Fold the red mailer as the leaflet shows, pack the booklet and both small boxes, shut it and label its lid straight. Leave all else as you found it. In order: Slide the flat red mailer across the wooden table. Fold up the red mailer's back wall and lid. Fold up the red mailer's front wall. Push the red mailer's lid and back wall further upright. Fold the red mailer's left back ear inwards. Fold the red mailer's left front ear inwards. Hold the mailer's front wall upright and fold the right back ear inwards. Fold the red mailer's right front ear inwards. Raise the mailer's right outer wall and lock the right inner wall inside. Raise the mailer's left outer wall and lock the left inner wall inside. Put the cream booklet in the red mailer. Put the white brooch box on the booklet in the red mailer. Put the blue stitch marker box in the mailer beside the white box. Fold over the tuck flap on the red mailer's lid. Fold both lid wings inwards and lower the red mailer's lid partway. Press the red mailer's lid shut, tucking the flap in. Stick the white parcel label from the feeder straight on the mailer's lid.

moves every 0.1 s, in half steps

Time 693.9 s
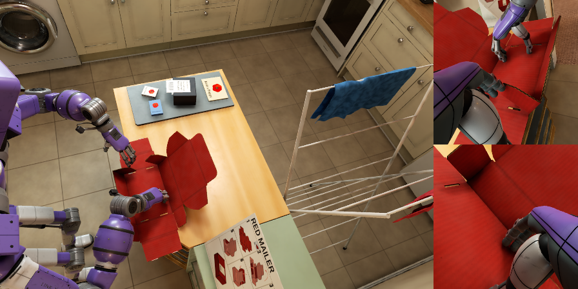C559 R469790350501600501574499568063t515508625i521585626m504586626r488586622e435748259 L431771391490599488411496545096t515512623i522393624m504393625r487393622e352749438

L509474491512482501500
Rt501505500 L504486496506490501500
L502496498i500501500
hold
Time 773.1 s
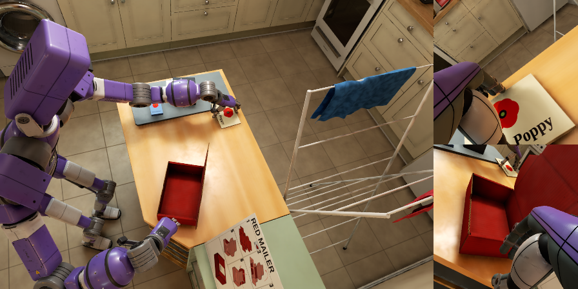C559 R484764315498600509553494585030t515524624i521570625m504570625r488571622e411749271 L546788467501600506405503468096t515516621i521395624m504389623r487390619e448747452

Lt500502499i501490494m500499500
Li501490494
Li500495496
Li500501500
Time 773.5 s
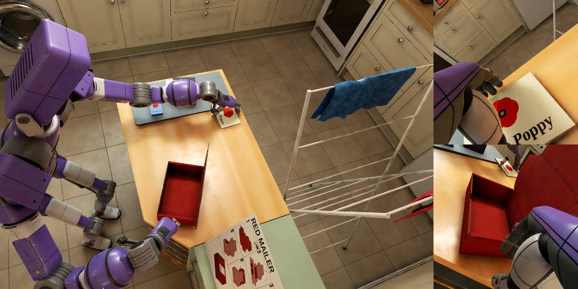C559 R484764315498600509553494585030t515524624i521570625m504570625r488571622e411749271 L546789467500600506405502468096t515517621i521386619m504389623r487389619e448747452

L500502500i500504503
L500508500
L500512500
L498510502
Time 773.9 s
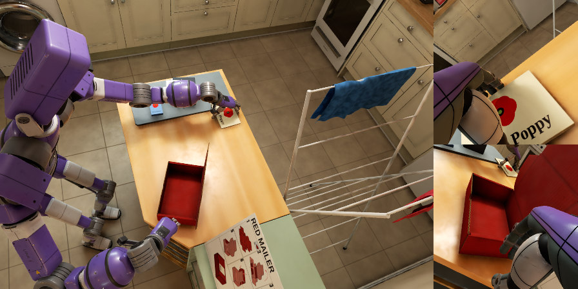C559 R484764315498600509553494585030t515524624i521570625m504570625r488571622e411749271 L546790467500600506405502468096t515517621i521389622m504389623r487389619e448747452

hold
L500500500
Li499501500
Lt500497502i499505503m500503502r500503502
Lt500492503i500510503m500509502r500508502
Lt500487504i500501501m500513502r500512502
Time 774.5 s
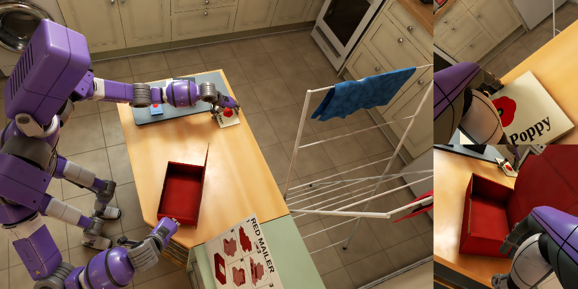C559 R484764315498600509553494585030t515524624i521570625m504570625r488571622e411749271 L546791467500600506405502468096t515515622i521393623m504392625r487392621e448747452

Lt500497501i500501500m500500499r500505501
Lt500491502i500503501m500498500
Lt500484503i500508502m501500500
L500496500t500482503i500508502m500503500r501503501
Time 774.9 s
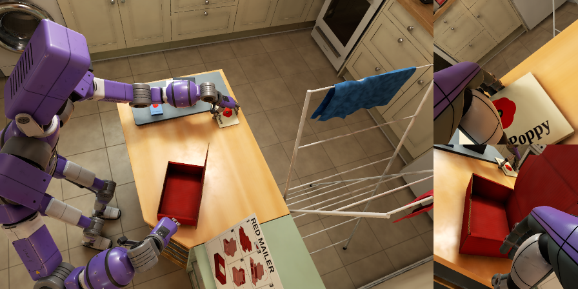C559 R484764315498600509553494585030t515524624i521570625m504570625r488571622e411749271 L545791467500600506405502468096t515511623i521394624m504394625r487395621e448747452

L500466500t499482504i500511503m500508501r501504501
L500428500t499481504i499514504
L500398500500502500500
L495386493498506500500i500512504
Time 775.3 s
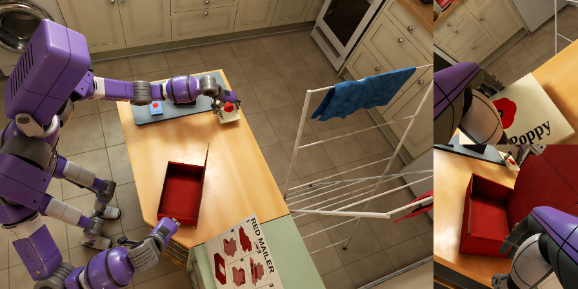C559 R484764315498600509553494585030t515524624i521570625m504570625r488571622e411749271 L545777467500600506405502468096t515512623i521395624m504395625r487395622e449745454

L471398469498510500500
L443428443498512502500
L421462423498512502500
L411490414496512502500
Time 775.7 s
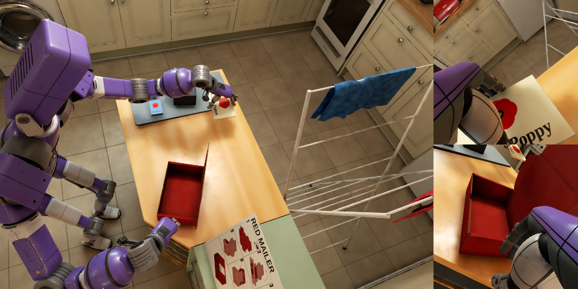C559 R484764315498600509553494585030t515524624i521570625m504570625r488571622e411749271 L535761456501600505403503476096t515512623i522395625m504396625r487396622e445747457

L408502407496512502500
L410504410498512502500
L408506407498512502500
L408504407496512504500
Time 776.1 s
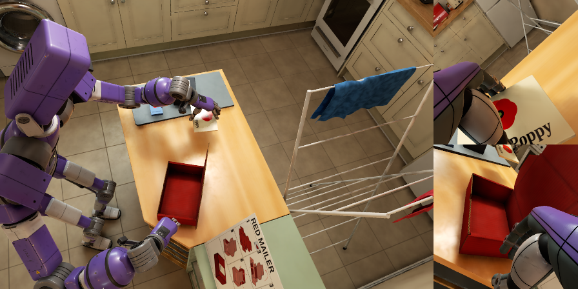C559 R484764315498600509553494585030t515524624i521570625m504570625r488571622e411749271 L515761437502600503401503484096t515512623i522395625m504396625r487396622e434757455

L408504403496512504500
L415504400496512502500e476526476
L435506394496512502500
L456506382498512502500
